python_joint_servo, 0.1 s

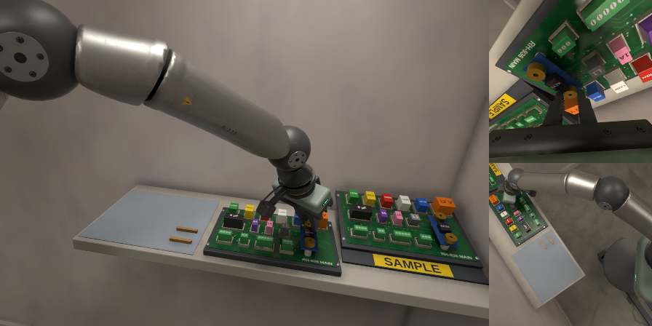R joints 20 54 7 65 8 33 153, 790 -177 57, 50 3 -86, -7 100 0, 20. Torso joints 509. Base. Camera 323 -486 401, 61 70 -37, 77 -63 6
arm.servo_j([0.349, 0.948, 0.130, 1.126, 0.141, 0.581, 2.671])
arm.gripper.move(0.020)
torso.move(0.509)
base.move(0.000, 0.000, 0.000)

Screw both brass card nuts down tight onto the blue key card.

arm.servo_j([0.303, 0.933, 0.065, 1.151, 0.145, 0.553, 2.778])
arm.gripper.move(0.000)
